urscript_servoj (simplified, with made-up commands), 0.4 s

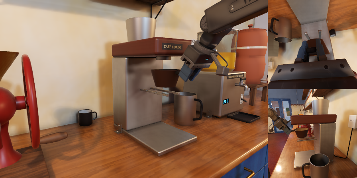R joints 0 -14 119 0 40 -1, 370 -50 281, 57 0 -82, 0 100 0, 22. Camera -15 437 333, 81 -56 -16, -56 -83 -1
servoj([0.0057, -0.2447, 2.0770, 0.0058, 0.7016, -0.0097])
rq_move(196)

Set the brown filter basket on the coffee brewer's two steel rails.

servoj([0.0021, -0.1417, 2.0457, 0.0034, 0.6265, -0.0056])
rq_move(255)
